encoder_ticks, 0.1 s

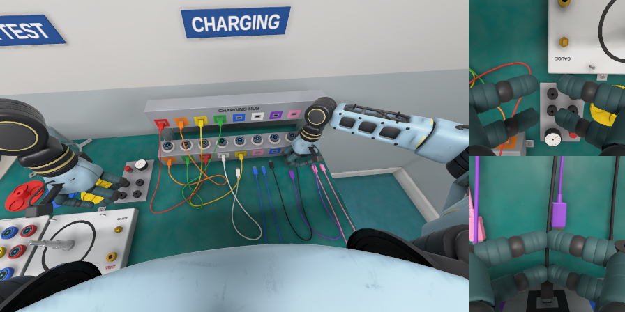R joints 80 65 -96 110 90 -83 -46, 390 -268 815, -20 5 -98, 0 100 5, 0, tips 19 -6 109, 19 6 109, -19 6 109, -19 -6 109. L joints 102 92 -95 140 104 -102 -40, 268 302 945, -20 0 -98, 0 100 0, 14, tips 19 15 109, 19 -15 109, -19 -15 109, -19 15 109. Torso joints 645. Base. Head -6 57. Camera 122 -7 1332, 53 -5 -84, -10 -100 0
2953,2789,954,3302,3076,1104,1528,0,19,-6,109,19,6,109,-19,6,109,-19,-6,109,3207,3095,964,3645,3228,888,1591,14,19,15,109,19,-15,109,-19,-15,109,-19,15,109,645,0,0,2048,1984,2701

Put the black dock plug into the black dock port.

2954,2771,958,3273,3079,1101,1518,0,19,-3,107,19,2,107,-19,1,106,-19,-2,106,3206,3093,964,3644,3228,888,1591,14,19,15,109,19,-15,109,-19,-15,109,-19,15,109,645,0,0,2048,1984,2701
